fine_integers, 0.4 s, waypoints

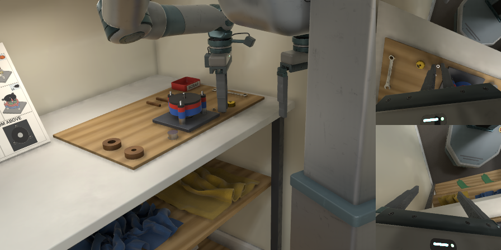R 415 -317 31, 0 0 -100, 0 100 0, 128. L 563 -142 29, -1 0 -100, -78 63 1, 18. Base. Camera -481 467 486, 83 -39 -39, -45 -89 -7
41462,-31676,3141,-11,-31389,-23,12800,56282,-14225,2925,13508,-28311,-76,1760,0,0,0

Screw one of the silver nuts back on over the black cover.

41466,-31678,3142,-10,-31399,-10,12800,56288,-14372,2219,13626,-28262,-57,1759,0,-6,2
